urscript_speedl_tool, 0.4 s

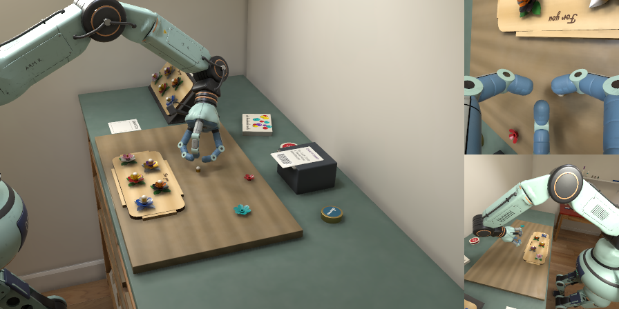R -83 700 1216, -12 69 -71, 11 73 68, 23, tips 0 -19 133, 17 10 133, -17 10 133. Base. Camera 761, 0 49 87, 100 -1 0

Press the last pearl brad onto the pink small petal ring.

speedl(in_tool([-0.002, 0.004, -0.016, -0.66, -0.01, 0.02]), a=5)
rq_move(214)
set_thumb([0.000, 0.000, 0.000])
set_index([0.000, 0.000, 0.000])
set_middle([0.000, 0.000, 0.000])
set_base([0.000, 0.000, 0.000])
